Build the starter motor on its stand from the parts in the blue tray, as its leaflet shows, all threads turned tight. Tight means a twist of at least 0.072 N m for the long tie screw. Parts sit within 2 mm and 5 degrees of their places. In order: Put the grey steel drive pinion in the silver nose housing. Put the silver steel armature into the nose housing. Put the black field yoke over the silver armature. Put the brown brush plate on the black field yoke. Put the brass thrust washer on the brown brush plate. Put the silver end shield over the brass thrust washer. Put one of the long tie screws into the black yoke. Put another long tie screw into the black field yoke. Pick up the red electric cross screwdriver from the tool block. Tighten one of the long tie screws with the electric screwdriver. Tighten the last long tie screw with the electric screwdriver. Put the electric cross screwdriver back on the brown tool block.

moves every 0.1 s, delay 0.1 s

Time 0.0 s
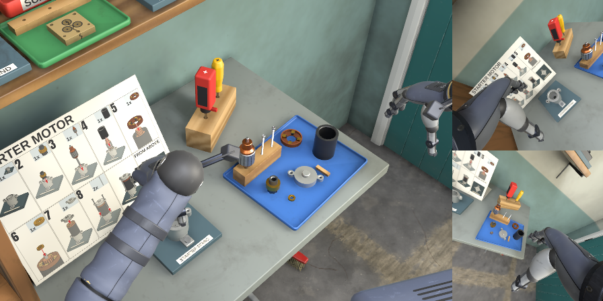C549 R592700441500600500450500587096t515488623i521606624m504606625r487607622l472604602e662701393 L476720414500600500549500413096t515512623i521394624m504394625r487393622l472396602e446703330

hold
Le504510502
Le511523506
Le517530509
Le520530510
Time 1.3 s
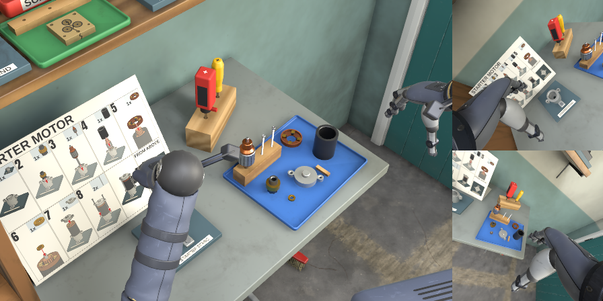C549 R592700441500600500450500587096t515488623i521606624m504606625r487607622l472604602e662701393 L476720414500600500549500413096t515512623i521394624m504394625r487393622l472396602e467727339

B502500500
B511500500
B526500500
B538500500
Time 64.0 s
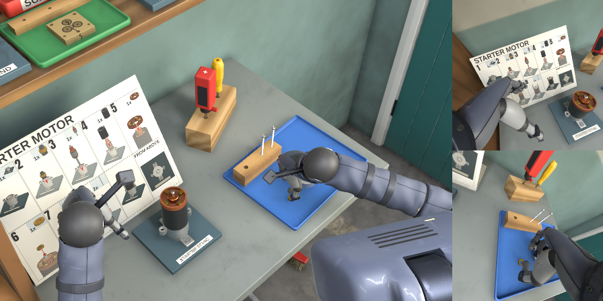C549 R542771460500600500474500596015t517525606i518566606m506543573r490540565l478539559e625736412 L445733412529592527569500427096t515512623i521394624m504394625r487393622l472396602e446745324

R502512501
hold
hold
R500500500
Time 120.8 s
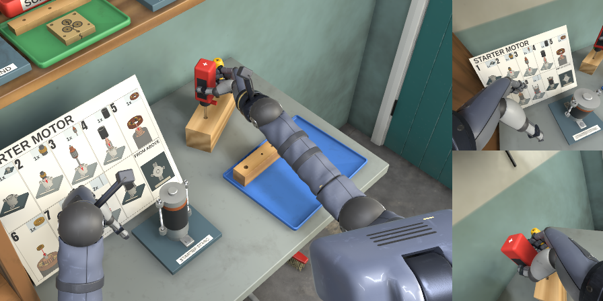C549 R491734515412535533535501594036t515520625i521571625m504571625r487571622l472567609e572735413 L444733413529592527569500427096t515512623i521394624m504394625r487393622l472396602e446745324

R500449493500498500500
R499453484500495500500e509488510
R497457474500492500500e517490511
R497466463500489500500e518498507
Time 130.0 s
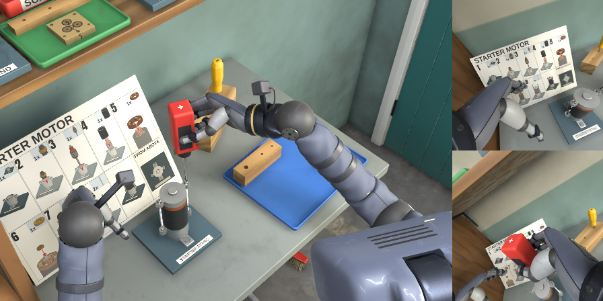C549 R482701442413538469466500594036t515519625i521570626m504570625r487570622l472565609e588739414 L445733412528592527569500427096t515512623i521394624m504394625r487393622l472396602e446745324

hold
hold
hold
hold
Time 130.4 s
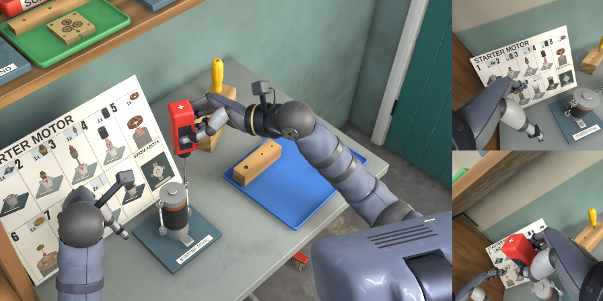C549 R482701442413538468466500594036t515519625i521570626m504570625r487570622l472565609e588739414 L445733412528592527569500427096t515512623i521394624m504394625r487393622l472396602e446745324

hold
hold
hold
hold
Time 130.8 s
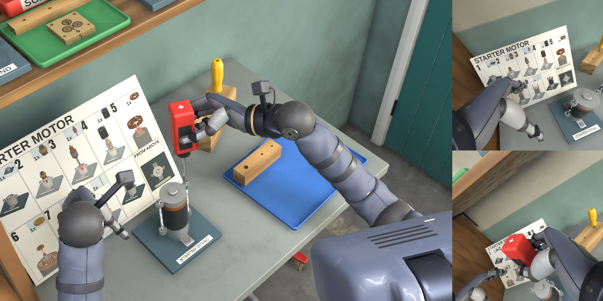C549 R482701442413538469466500594036t515519625i521570626m504570625r487570622l472565609e588739414 L445733412528592527569500427096t515512623i521394624m504394625r487393622l472396602e446745324

hold
hold
hold
hold
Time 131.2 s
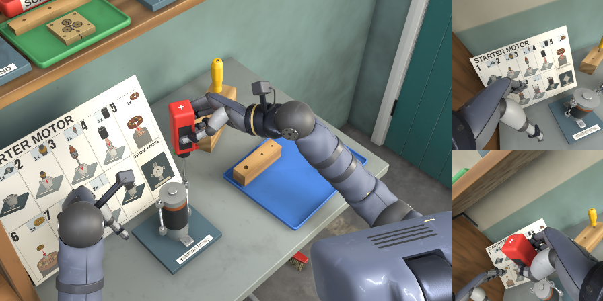C549 R482701442413538469466500594036t515519625i521570626m504570625r487570622l472565609e588739414 L445733412528592527569500427096t515512623i521394624m504394625r487393622l472396602e446745324

hold
hold
hold
hold
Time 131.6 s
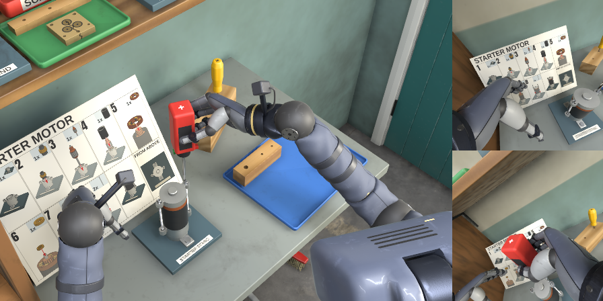C549 R482701442413538469466500594036t515519625i521570626m504570625r487570622l472565609e588739414 L445733412528592527569500427096t515512623i521394624m504394625r487393622l472396602e446745324

hold
hold
hold
hold
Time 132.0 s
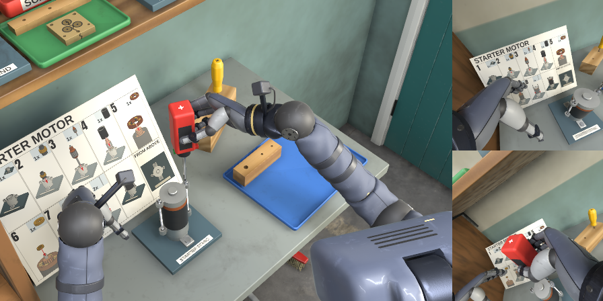C549 R482701442413538469466500594036t515519625i521570626m504570625r487570622l472566609e588739414 L445733412528592527569500427096t515512623i521394624m504394625r487393622l472396602e446745324

hold
hold
hold
hold
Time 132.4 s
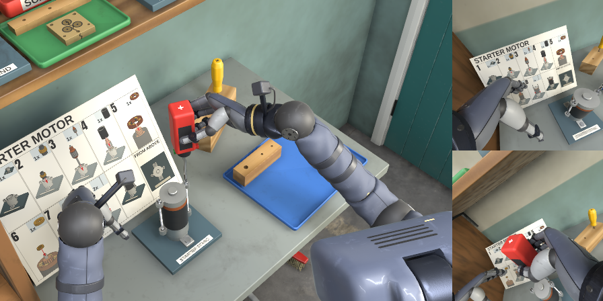C549 R482701442413538469466500594036t515519625i521570626m504570625r487570622l472566609e588739414 L445733412528592527569500427096t515512623i521394624m504394625r487393622l472396602e446745324

hold
hold
hold
hold
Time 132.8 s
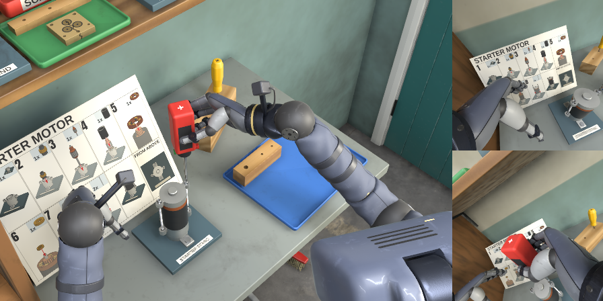C549 R482701442413538469466500594036t515519625i521570626m504570625r487570622l472566609e588739414 L445733412528592527569500427096t515512623i521394624m504394625r487393622l472396602e446745324

hold
hold
hold
hold
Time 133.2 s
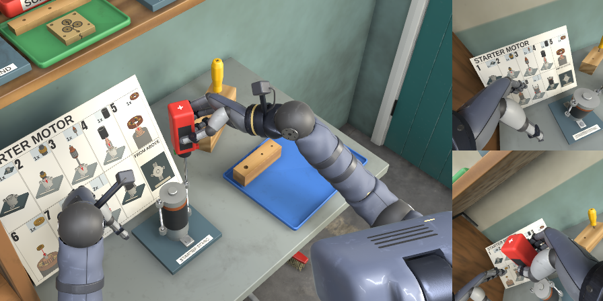C549 R482701442413538469466500594036t515519625i521570626m504570625r487570622l472566609e588739414 L445733412528592527569500427096t515512623i521394624m504394625r487393622l472396602e446745324

hold
hold
hold
hold
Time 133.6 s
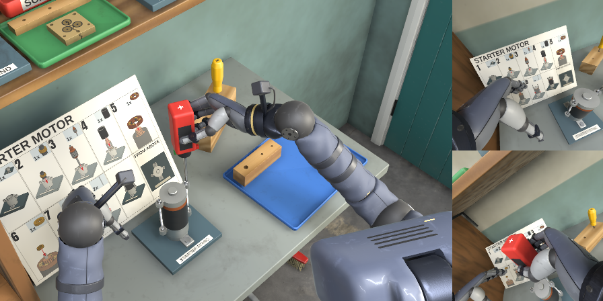C549 R482701442413538469466500594036t515519625i521570626m504570625r487570622l472565609e588739414 L445733412528592527569500427096t515512623i521394624m504394625r487393622l472396602e446745324

hold
hold
hold
hold
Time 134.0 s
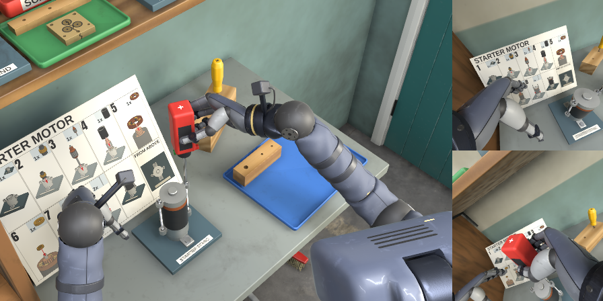C549 R482701442413538468466500594036t515519625i521570626m504570625r487570622l472565609e588739414 L445733412528592527569500427096t515512623i521394624m504394625r487393622l472396602e446745324

hold
hold
hold
hold
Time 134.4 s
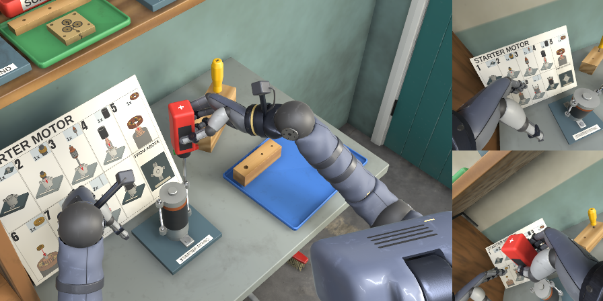C549 R482701442413538468466500594036t515519625i521570626m504570625r487570622l472565609e588739414 L445733412528592527569500427096t515512623i521394624m504394625r487393622l472396602e446745324

hold
Rt498533490i500484495l499500500
hold
hold
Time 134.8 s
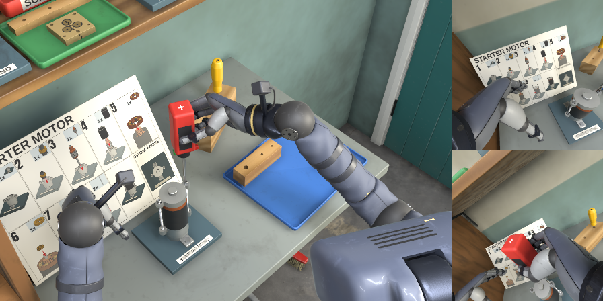C549 R482701442413538469466500594036t515519625i521570625m504570625r487570622l471565609e588739414 L445733412528592527569500427096t515512623i521394624m504394625r487393622l472396602e446745324

Rl501500500
hold
hold
hold
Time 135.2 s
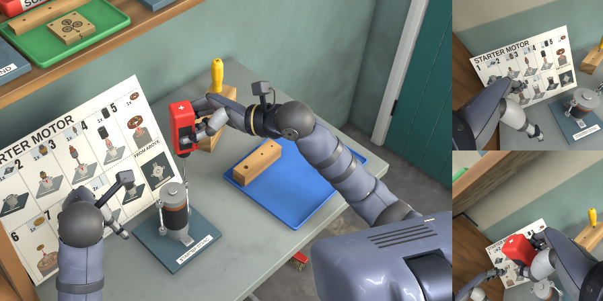C549 R482702442413538469466500594036t515519625i521570625m504570625r487570622l472566609e588739414 L445733412528592527569500427096t515512623i521394624m504394625r487393622l472396602e446745324

hold
hold
R500501500
R500503500
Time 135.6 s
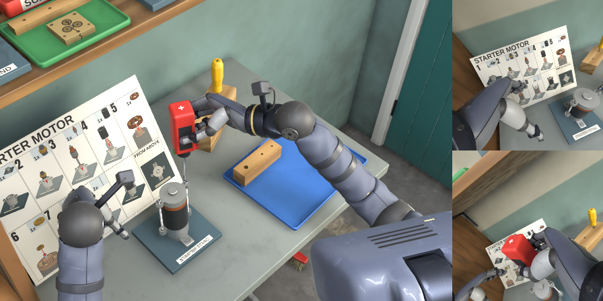C549 R482702442413538469466500594036t515519625i521570625m504570625r487570622l472566609e588739414 L445733412528592527569500427096t515512623i521394624m504394625r487393622l472396602e446745324

R500506500
hold
hold
Rt499533490l499499500
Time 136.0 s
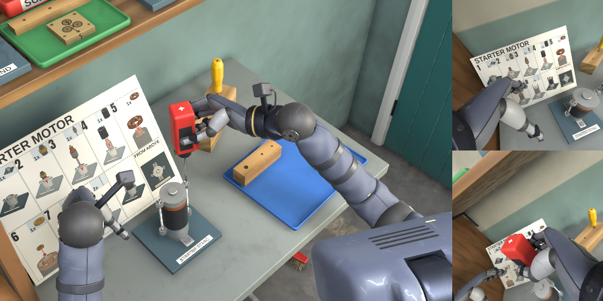C549 R482702442413538469466499594036t515519625i521570625m504570625r488570622l472566609e588740414 L445733412528592527569500427096t515512623i521394624m504394625r487393622l472396602e446745324

hold
hold
hold
Rt497533490i500484496l501501500
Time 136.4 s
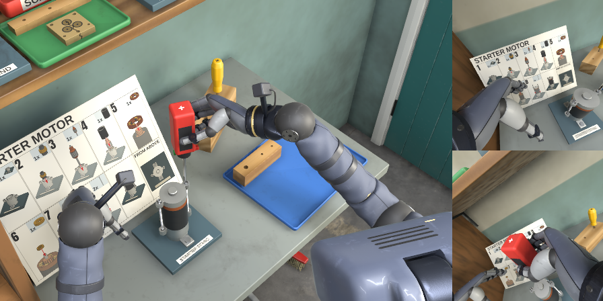C549 R482702442413538469466500594036t516519625i521570625m504570625r488570621l471565609e588740414 L445733412528592527569500427096t515512623i521394624m504394625r487393622l472396602e446745324

hold
hold
R499505500i499485496l500499500
R500506500
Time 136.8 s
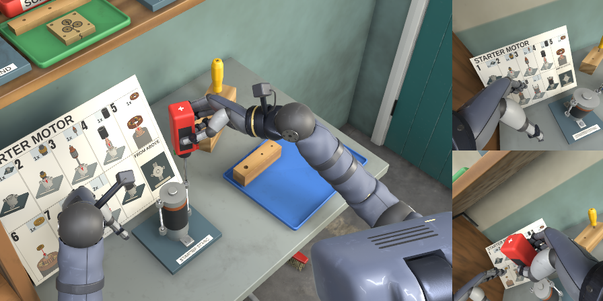C549 R482702442413538469466499594036t516519625i522570625m504570625r488570621l472566609e588740414 L445733412528592527569500427096t515512623i521394624m504394625r487393622l472396602e446745324

R500506501
hold
hold
hold
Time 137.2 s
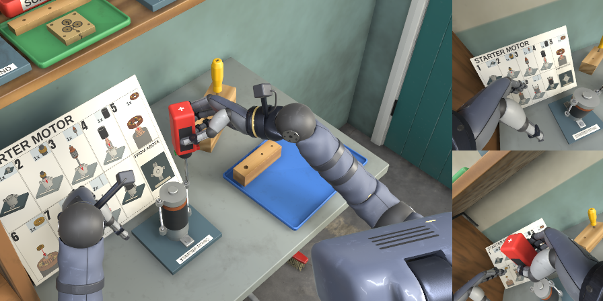C549 R482702442413538469466499594036t516519625i522570625m504570625r488570621l472565609e588740414 L445733412528592527569500427096t515512623i521394624m504394625r487393622l472396602e446745324

hold
hold
hold
R499506501
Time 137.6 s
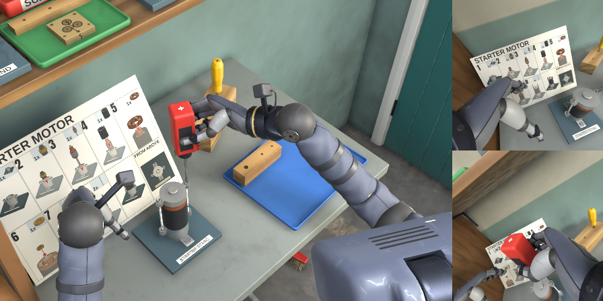C549 R482702442413538469466500594036t516519625i522570625m504570625r488570621l472565609e588740414 L445733412528592527569500427096t515512623i521394624m504394625r487393622l472396602e446745324

hold
hold
hold
hold
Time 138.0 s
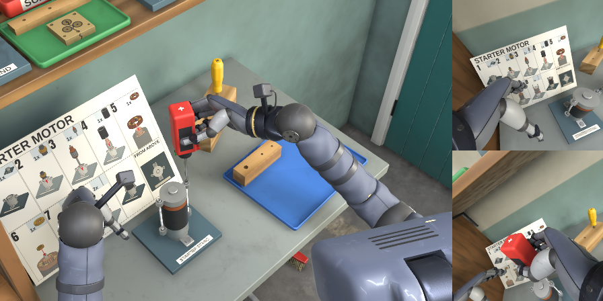C549 R482702442413538469466499594036t516519625i522570625m504570625r488570621l472565609e588740414 L445733412528592527569500427096t515512623i521394624m504394625r487393622l472396602e446745324

hold
hold
hold
hold
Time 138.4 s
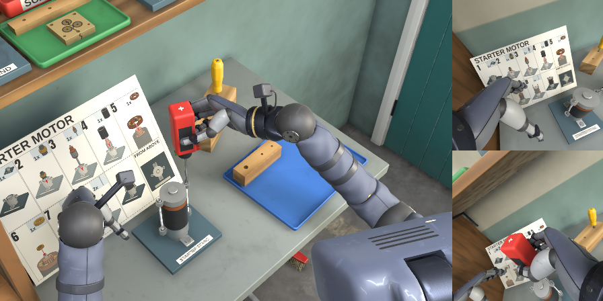C549 R482702442413538469466499594036t516519625i522570625m504570625r488570621l472565609e588740414 L445733412528592527569500427096t515512623i521394624m504394625r487393622l472396602e446745324

hold
hold
R499507501t495533490i499484496l499500500
hold
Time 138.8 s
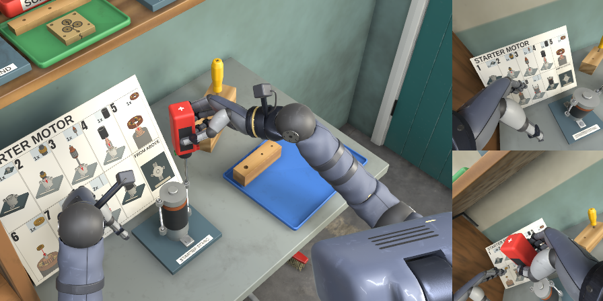C549 R482702442413538469466499594036t516519625i522570625m504570625r488570621l472565609e588740414 L445733412528592527569500427096t515512623i521394624m504394625r487393622l472396602e446745324

hold
hold
hold
hold
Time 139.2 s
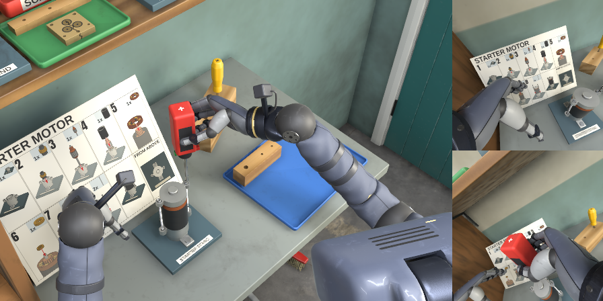C549 R482702441413538469466499594036t516519625i522570625m504570625r488570621l471565609e588740414 L445733412528592527569500427096t515512623i521394624m504394625r487393622l472396602e446745324

hold
hold
hold
hold
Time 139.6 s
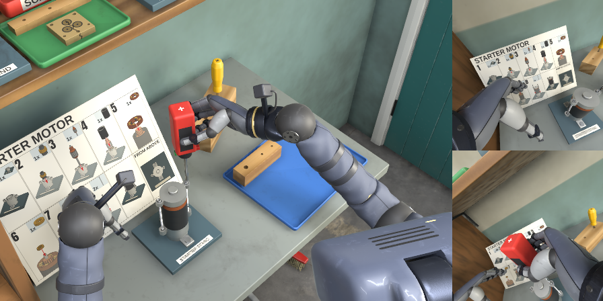C549 R482702442413538469466499594036t516519625i522570625m504570625r488570621l471565609e588740414 L445733412528592527569500427096t515512623i521394624m504394625r487393622l472396602e446745324

hold
hold
hold
hold
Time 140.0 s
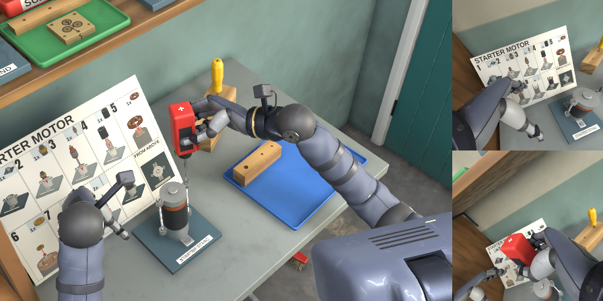C549 R482702441413538469466499594036t516519625i522570625m504570625r488570621l471565609e588740414 L445733412528592527569500427096t515512623i521394624m504394625r487393622l472396602e446745324

hold
hold
hold
hold
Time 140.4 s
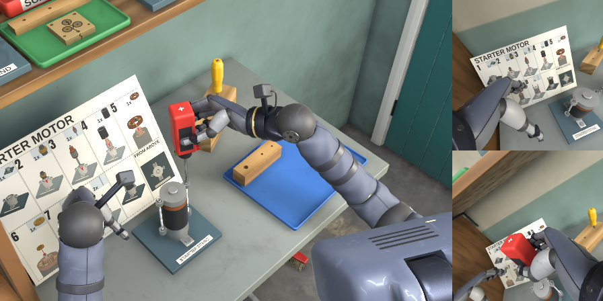C549 R482702441413538469466499594036t516519625i522570625m504570625r488570621l471565609e588740414 L445733412528592527569500427096t515512623i521394624m504394625r487393622l472396602e446745324

Rt494533490r501496499l501500500
R499508502
hold
hold
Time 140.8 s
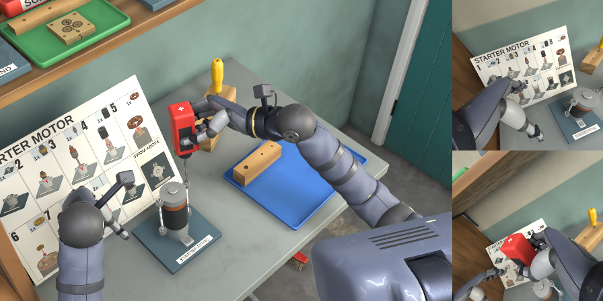C549 R482702442413538469466499594036t516519625i522570626m504570625r488570621l472566609e588740414 L445733412528592527569500427096t515512623i521394624m504394625r487393622l472396602e446745324

hold
hold
hold
R498501501
